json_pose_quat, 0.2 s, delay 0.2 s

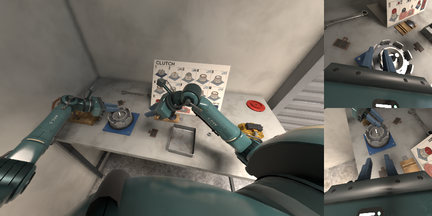R 464 -96 166, 50 58 -65, 76 -65 1, 33. L 637 62 80, 18 -82 -55, -97 -23 1, 24. Base. Head -19 44. Camera 107 -27 534, 68 -24 -69, -33 -94 0
{"right": {"position": [0.464, -0.096, 0.166], "rotation": [0.171, -0.823, -0.384, -0.383], "gripper": 0.033}, "left": {"position": [0.637, 0.062, 0.080], "rotation": [0.300, 0.691, -0.545, 0.369], "gripper": 0.024}, "base": [0.000, 0.000, 0.000], "head": [-0.336, 0.767]}

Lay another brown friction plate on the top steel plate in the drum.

{"left": {"position": [0.639, 0.067, 0.101], "rotation": [0.266, 0.691, -0.558, 0.374], "gripper": 0.027}, "head": [-0.335, 0.766]}
